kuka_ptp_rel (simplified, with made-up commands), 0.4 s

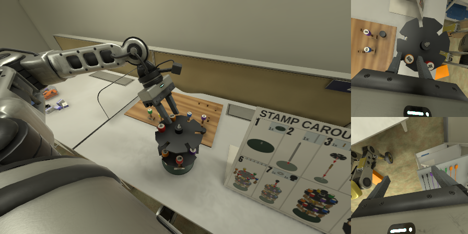R joints 105 33 65 109 72 101 34, 57 -572 282, 0 0 -100, 0 -100 0, 110. L joints 85 76 -78 125 -69 74 -39, 348 203 205, 2 -48 -88, -100 -5 0, 40. Torso joints 355. Base. Head 31 45. Camera 110 43 482, 61 37 -70, 52 -85 0

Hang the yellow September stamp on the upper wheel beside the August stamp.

L: PTP_REL {A1 2.01, A2 2.57, A3 2.70, A4 -3.32, A5 3.66, A6 4.64, A7 -2.19}
